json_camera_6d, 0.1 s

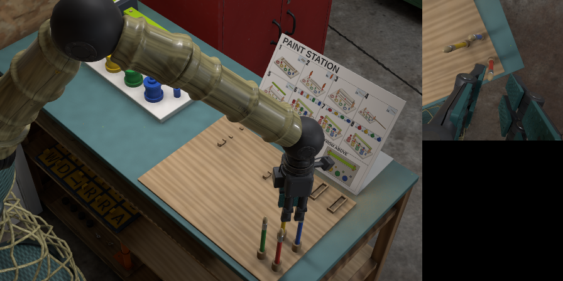R 180 151 1417, 0 68 74, 8 73 -67, 29. Base. Camera 1407, 0 -68 -73
{"arm": {"position": [0.180, 0.151, 1.417], "rotation": [0.997, -0.059, 0.055, 0.081, 0.734, -0.674], "gripper": 0.029}, "base": [0.000, 0.000, 0.000]}

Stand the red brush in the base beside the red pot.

{"arm": {"position": [0.181, 0.157, 1.424], "rotation": [0.997, -0.059, 0.056, 0.081, 0.734, -0.674], "gripper": 0.029}, "base": [0.000, 0.000, 0.001]}
